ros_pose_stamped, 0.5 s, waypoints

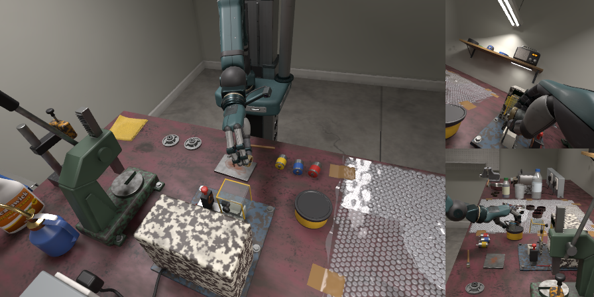R 621 245 1014, 50 43 -75, 83 0 55, 24, tips 15 28 124, 21 67 125, 4 67 124. Camera 1002 410 1452, -62 -37 -69, -40 91 -12
pose: {position: {x: 0.6206, y: 0.2452, z: 1.0138}, orientation: {x: 0.614, y: 0.706, z: 0.350, w: 0.048}}
gripper: {position: 0.0239}
thumb: {thumb_x: 0.0155, thumb_y: 0.0279, thumb_z: 0.1238}
index: {index_x: 0.0208, index_y: 0.0667, index_z: 0.1252}
middle: {middle_x: 0.0038, middle_y: 0.0668, middle_z: 0.1244}

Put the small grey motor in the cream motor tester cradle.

pose: {position: {x: 0.6493, y: 0.2459, z: 0.9723}, orientation: {x: 0.622, y: 0.701, z: 0.345, w: 0.046}}
gripper: {position: 0.0094}
thumb: {thumb_x: 0.0174, thumb_y: 0.0444, thumb_z: 0.1188}
index: {index_x: 0.0209, index_y: 0.0546, index_z: 0.1219}
middle: {middle_x: 0.0038, middle_y: 0.0636, middle_z: 0.1232}
